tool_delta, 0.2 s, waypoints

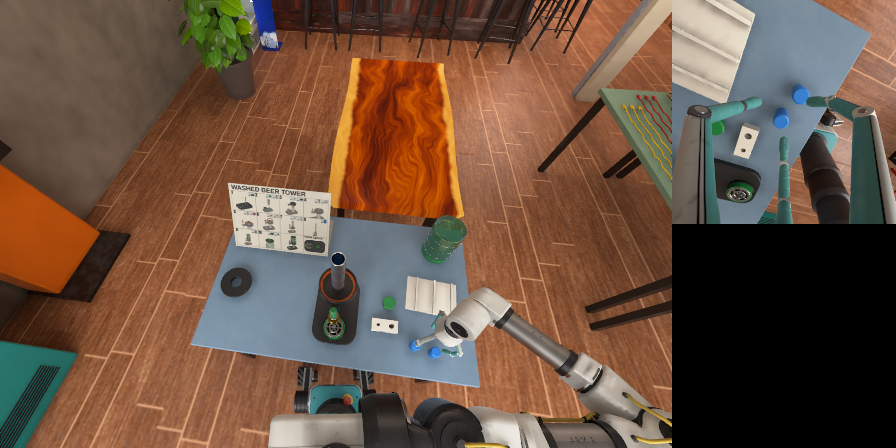R 323 1004 160, -1 100 0, -26 -1 -97, 78, tips 0 -46 200, 39 23 200, -40 23 200. Base. Camera 1113, 0 85 53, 100 1 0

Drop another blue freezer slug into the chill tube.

R526519530500501501501t500500500i500500500m500500500 B500500500
